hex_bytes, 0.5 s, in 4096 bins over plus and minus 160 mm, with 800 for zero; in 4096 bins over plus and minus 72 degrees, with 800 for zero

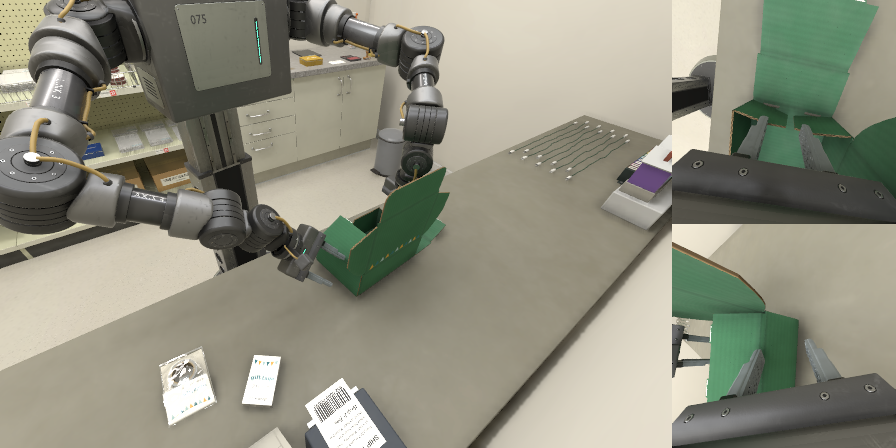R 17 541 451, 71 69 12, -41 55 -72, 57. L 192 546 642, -6 100 7, 64 9 -76, 44. Camera 630, 3 66 75, 100 -4 0

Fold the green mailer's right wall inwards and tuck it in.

73B76796858782B7E09A581C7F87FF8008007FE93C
